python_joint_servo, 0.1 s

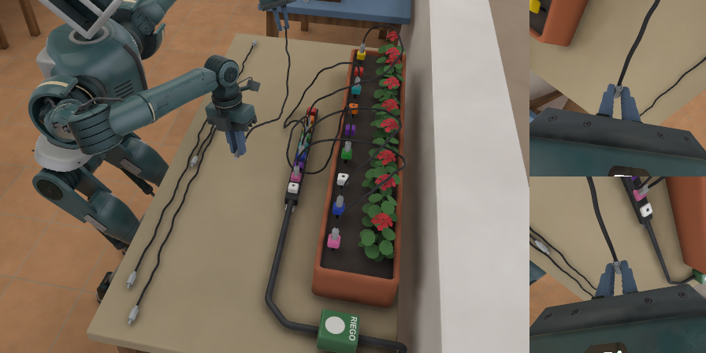R joints 127 40 -111 100 -73 88 -16, 476 -194 172, 16 -8 -98, 93 -31 18, 13. L joints 131 68 -112 94 -79 92 -44, 476 404 185, 24 -2 -97, -90 -38 -21, 13. Torso joints 251. Base. Camera 735 -1097 1000, -15 70 -70, 98 21 0
right.servo_j([2.209, 0.692, -1.931, 1.745, -1.271, 1.537, -0.287])
right.gripper.move(0.013)
left.servo_j([2.278, 1.194, -1.960, 1.633, -1.382, 1.597, -0.767])
left.gripper.move(0.013)
torso.move(0.251)
base.move(0.000, 0.000, 0.000)

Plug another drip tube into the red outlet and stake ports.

right.servo_j([2.197, 0.628, -1.913, 1.611, -1.255, 1.454, -0.259])
right.gripper.move(0.000)
left.servo_j([2.241, 1.137, -1.917, 1.464, -1.311, 1.518, -0.769])
left.gripper.move(0.000)
